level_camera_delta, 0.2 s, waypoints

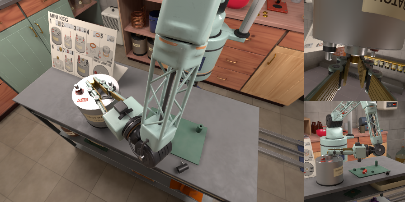R -219 449 389, -68 0 73, -73 0 -68, 20. Camera 671, 1 82 57, 100 -1 0

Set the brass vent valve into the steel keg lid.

R500504500500500500492
